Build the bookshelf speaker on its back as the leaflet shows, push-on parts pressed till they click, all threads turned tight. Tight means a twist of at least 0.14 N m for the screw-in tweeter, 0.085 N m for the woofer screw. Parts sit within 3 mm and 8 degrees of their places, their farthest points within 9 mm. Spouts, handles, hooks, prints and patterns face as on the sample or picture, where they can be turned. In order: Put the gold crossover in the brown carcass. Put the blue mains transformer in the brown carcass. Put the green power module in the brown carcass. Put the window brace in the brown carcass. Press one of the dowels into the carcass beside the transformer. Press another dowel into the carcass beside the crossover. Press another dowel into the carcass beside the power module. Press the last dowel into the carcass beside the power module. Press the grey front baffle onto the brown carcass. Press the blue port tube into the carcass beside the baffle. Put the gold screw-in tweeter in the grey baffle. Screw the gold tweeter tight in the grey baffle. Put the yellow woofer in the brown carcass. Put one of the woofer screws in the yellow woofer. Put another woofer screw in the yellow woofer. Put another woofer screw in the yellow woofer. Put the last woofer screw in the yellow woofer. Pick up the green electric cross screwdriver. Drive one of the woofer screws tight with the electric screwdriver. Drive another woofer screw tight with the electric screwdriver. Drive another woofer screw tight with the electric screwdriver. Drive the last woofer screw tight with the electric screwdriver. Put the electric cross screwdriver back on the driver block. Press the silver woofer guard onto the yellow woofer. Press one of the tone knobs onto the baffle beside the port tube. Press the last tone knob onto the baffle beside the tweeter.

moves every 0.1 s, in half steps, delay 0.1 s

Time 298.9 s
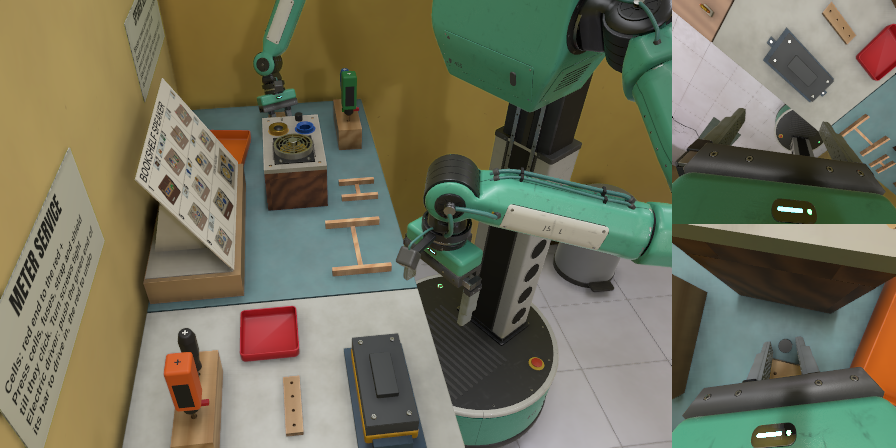C541 R456733627520591463413500452034e486601661 L538672403501600500438500579110e629627389

R502510500
R502512500
R502508500
R502510500
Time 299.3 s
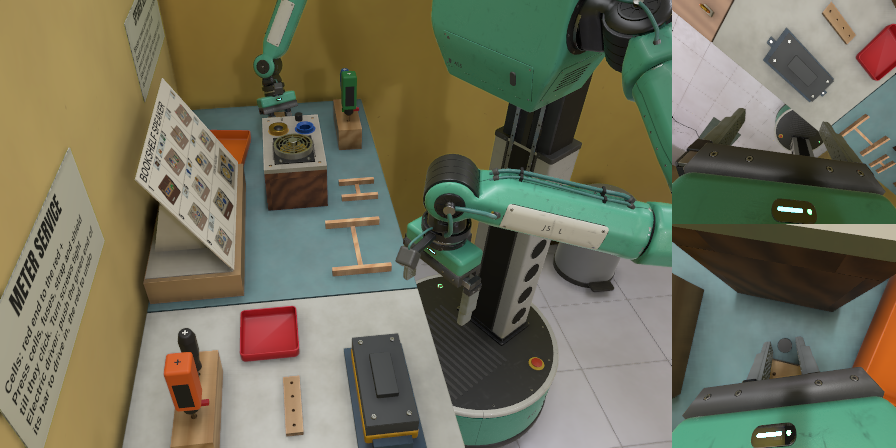C541 R456735627520591464413500452034e487604661 L538672403501600500438500579110e629627389

R502514500500500500466
R502512500
hold
hold
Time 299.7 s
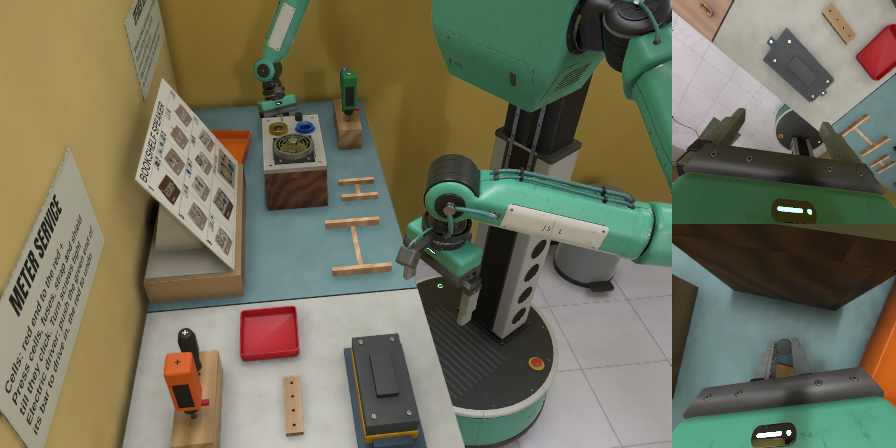C541 R456738627520591463413500452021e488607661 L538672403501600500438500579110e629627389

hold
R502488500
R502470500
R502446502500498502500
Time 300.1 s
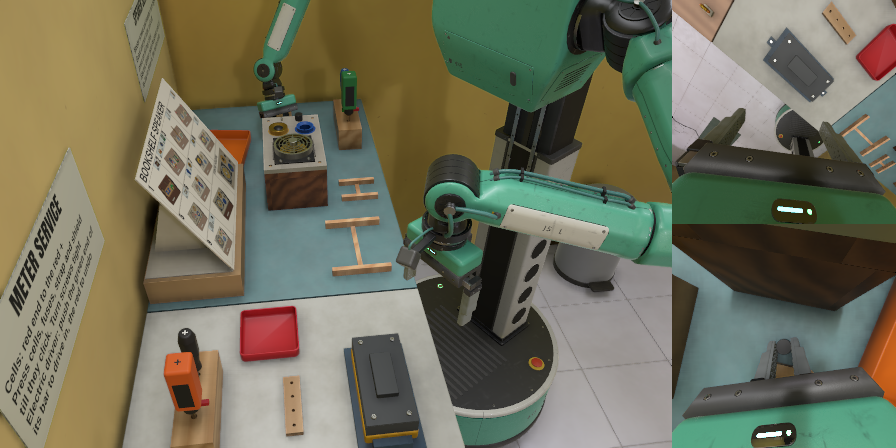C541 R455737627520591463413500452020e488606661 L538672403501600500438500579110e629627389

R504424501500496502500
R506418499500478500500
R508428498500452498500
R508436492500434498500
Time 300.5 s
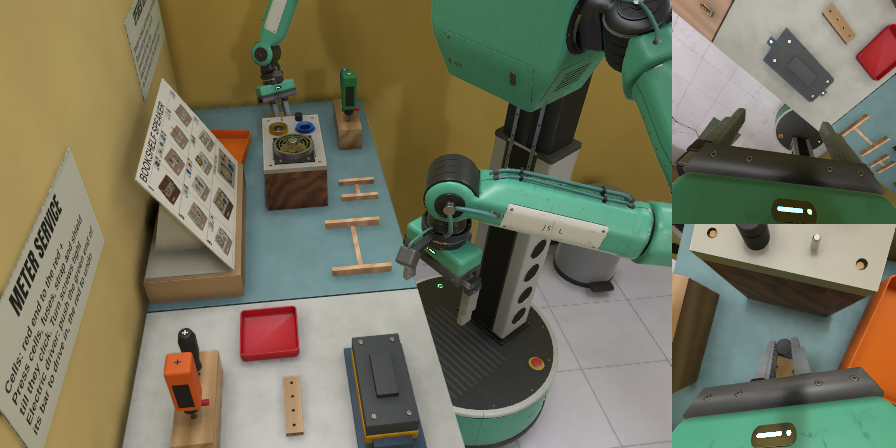C541 R456723627522591465417499445020e484590659 L538672403501600500438500579110e629627389

R509438486500426498500
R507440476500422500500
R507444468500422500500
R507448459500422500500e492494492
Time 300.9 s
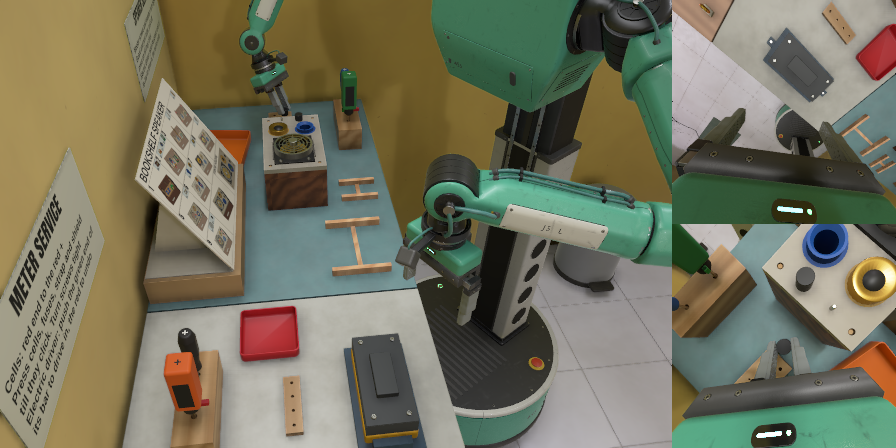C541 R457710623537591482458500409020e483582656 L538672403501600500438500579110e629627389

R506456454500424500500e493510495
R504462452500424500500e497534503
R501466451500424500500e505560513
R500478455500432500500e521606528
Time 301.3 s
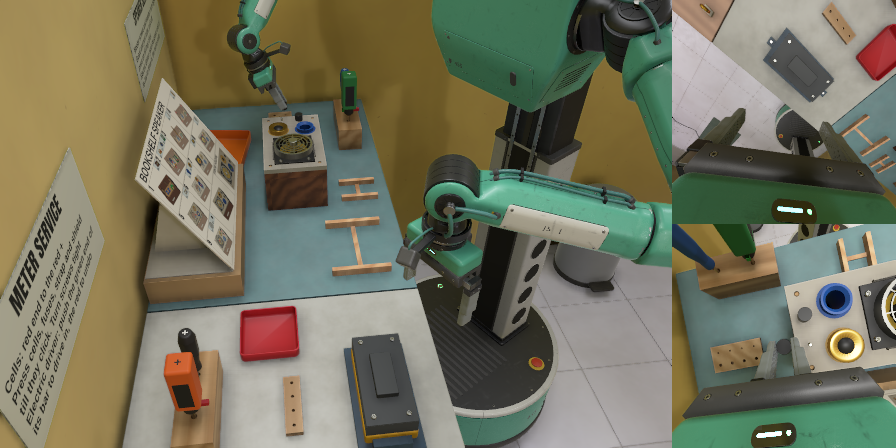C541 R458700613541591507516500401020e482583656 L538672403501600500438500579110e629627389

R500496465500444500500e540654532
R499512478500460500500e539646520
R503522495502476500500e528602506
R503518497500488502500e514556499
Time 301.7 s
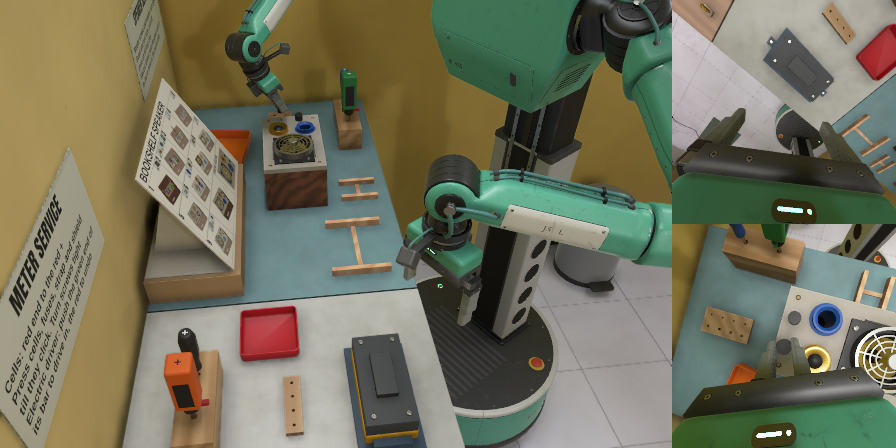C541 R457699605535591523556500417020e488608661 L538672403501600500438500579110e629627389

R504510499e506524499
R504502499500500500500e500508498
Re500506498
hold
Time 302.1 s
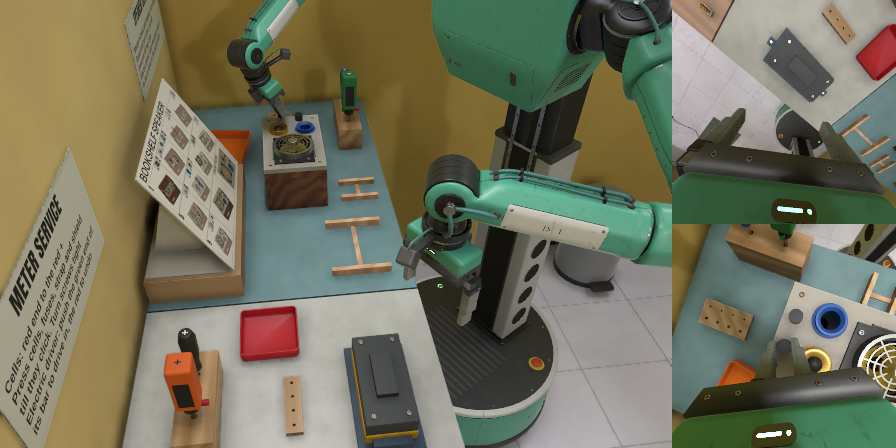C541 R457701605533591526560501420020e489615661 L538672403501600500438500579110e629627389

hold
hold
R502498502
R502500502
R502508502
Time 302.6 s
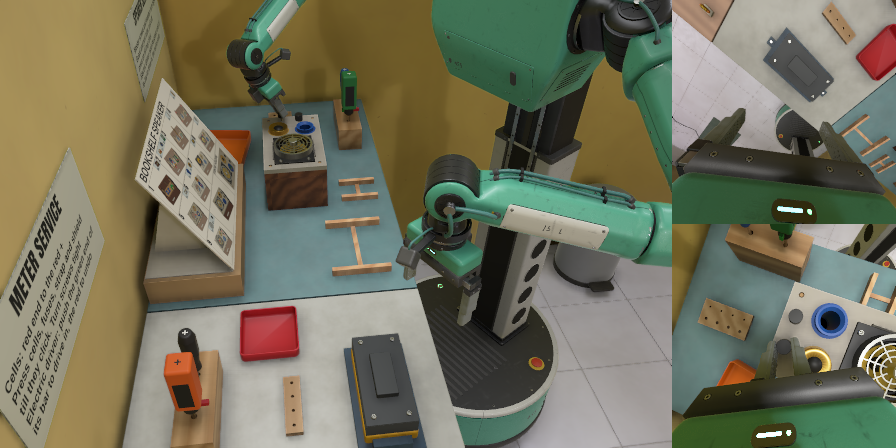C541 R457701605533591526560501420020e489615661 L538672403501600500438500579110e629627389

R502514502
R505518503
R507522505
R508520507
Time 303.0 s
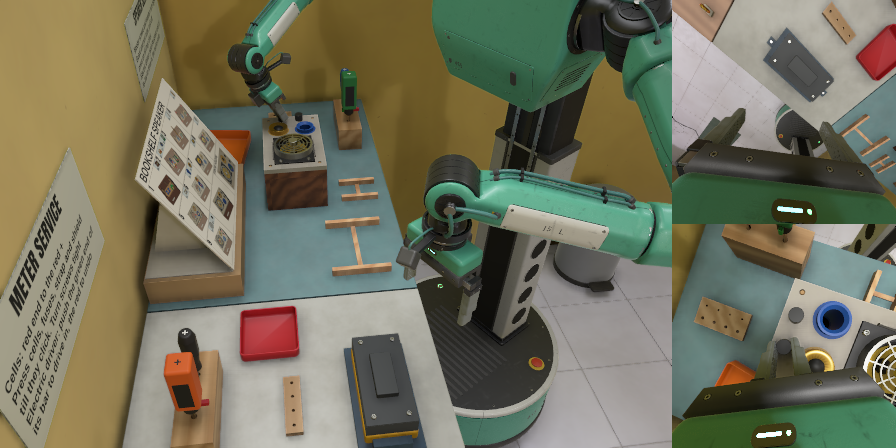C541 R457705605533591525560500420020e490618660 L538672403501600500438500579110e629627389

R510526508
R510526508
hold
hold
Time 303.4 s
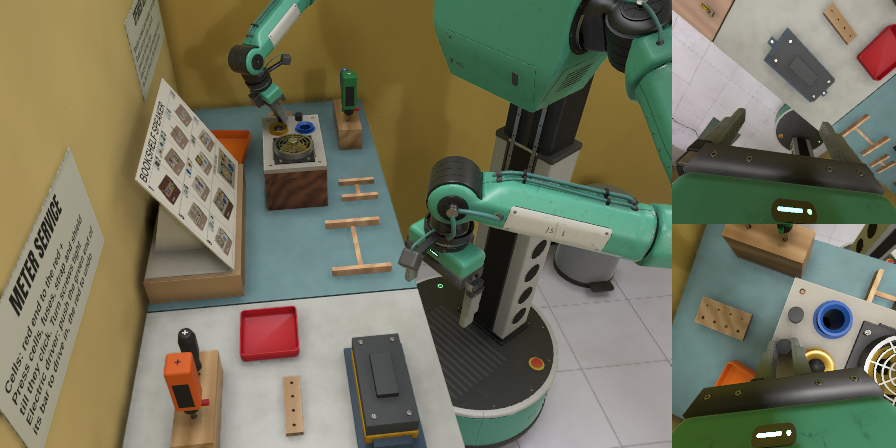C541 R457705605532591526560501420020e490619660 L539672403501600500438500579110e629627389

R505510505500500500500
R502496502
R502494502
hold
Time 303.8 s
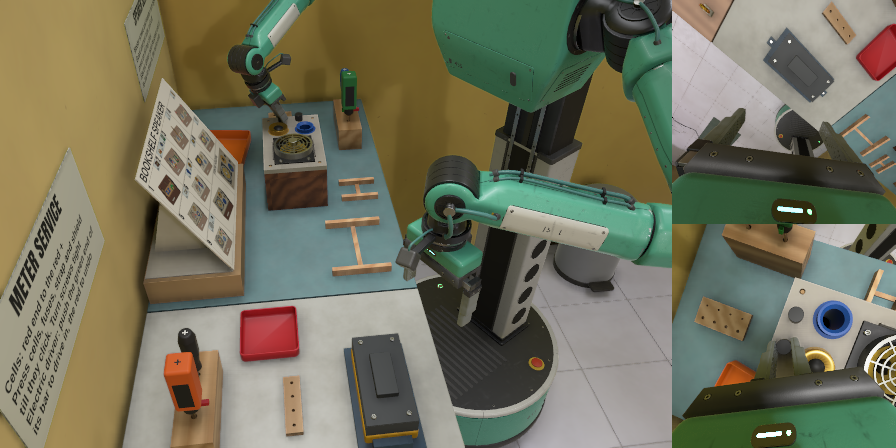C541 R457705605533591526560501420020e490619660 L538672403501600500438500579110e629627389

hold
hold
R504498501
hold
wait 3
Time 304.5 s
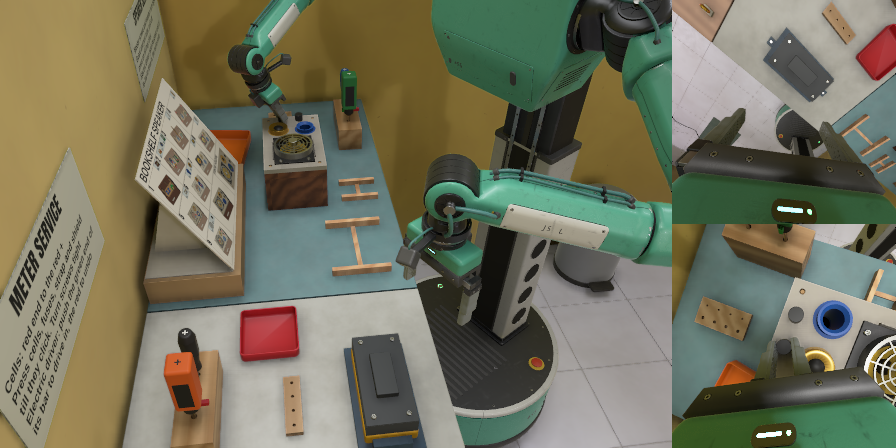C541 R457705605532591526560501420020e490618660 L538672403501600500438500579110e629627389

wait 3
R502498502500500500513
hold
hold
R502486500
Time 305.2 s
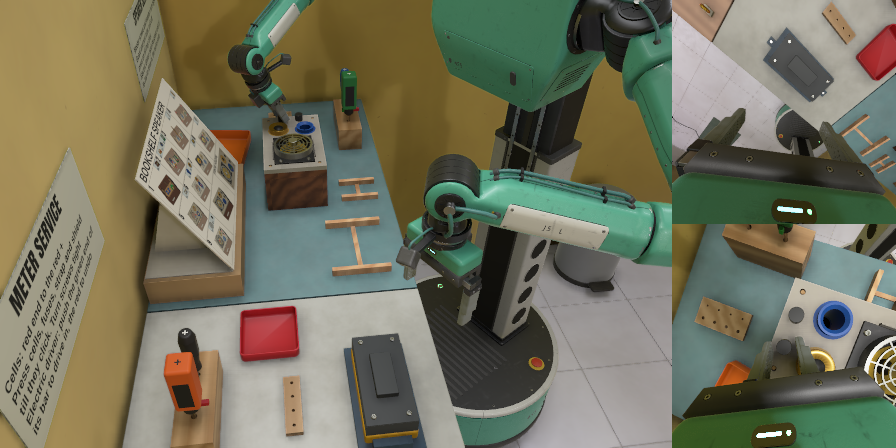C541 R457705605533591526560501420033e490618660 L538672403501600500438500579110e629627389

R502470500
R506452501
R514436499
R523424493500500500540e458354479
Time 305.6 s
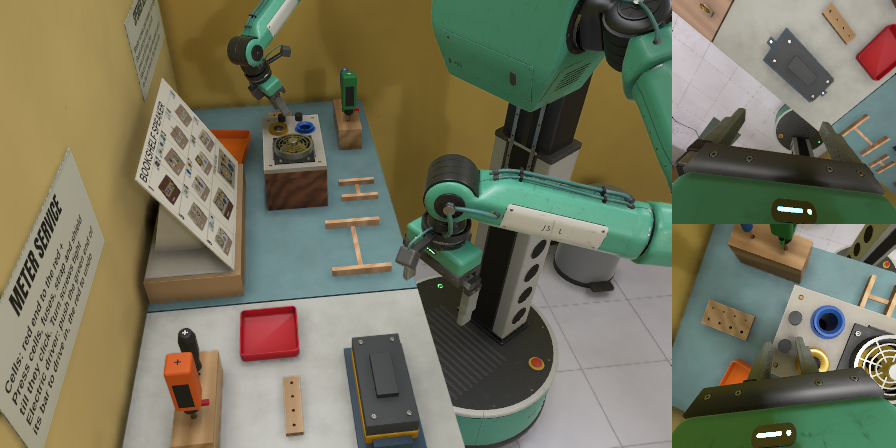C541 R458697605532591526560501420033e488611661 L538672403501600500438500579110e629627389

R537418484500500500540e464340469
R551416479500500500536e486364472
R559424479e502398479
R555436482e510428488
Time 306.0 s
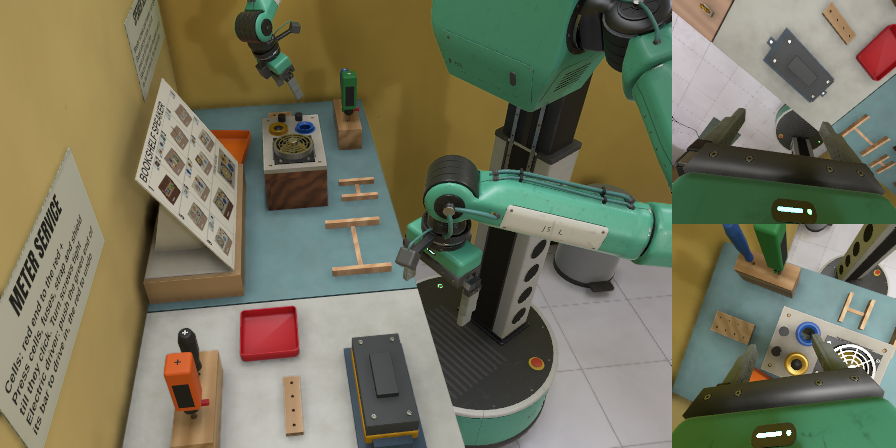C541 R466680601532591527561502421080e482578655 L538672403501600500438500579110e629627389

R540454487
R525472492
hold
hold
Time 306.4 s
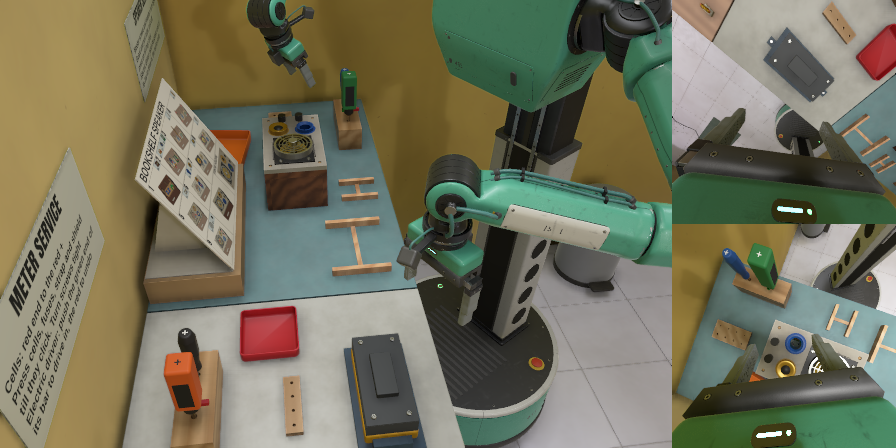C541 R474672598532591526561502421080e484566653 L538672403501600500438500579110e629627389

hold
hold
hold
hold
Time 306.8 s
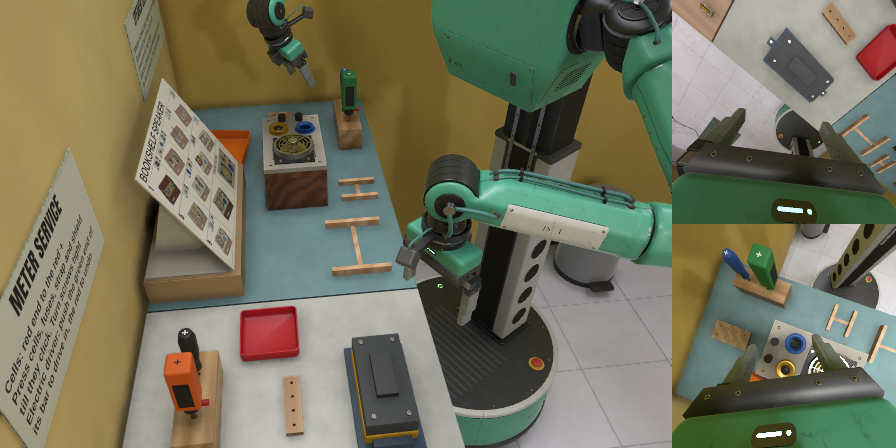C541 R473672598532591526561501421080e484566653 L538672403501600500438500579110e629627389

hold
hold
hold
hold
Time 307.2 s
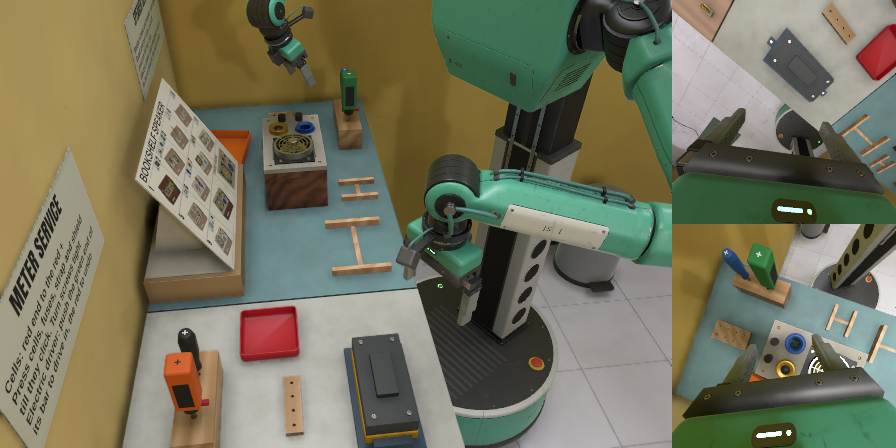C541 R473672598532591526561501421080e484566653 L538672403501600500438500579110e629627389

hold
hold
hold
hold
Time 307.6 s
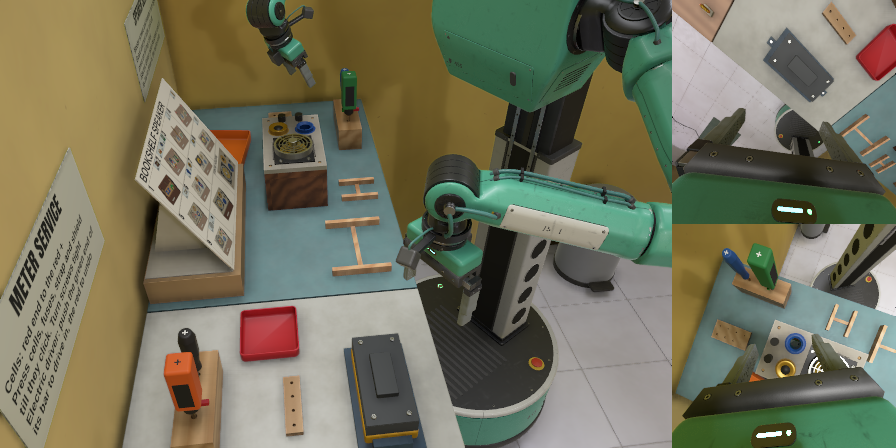C541 R473672598532591526561501421080e484566653 L538672403501600500438500579110e629627389

done
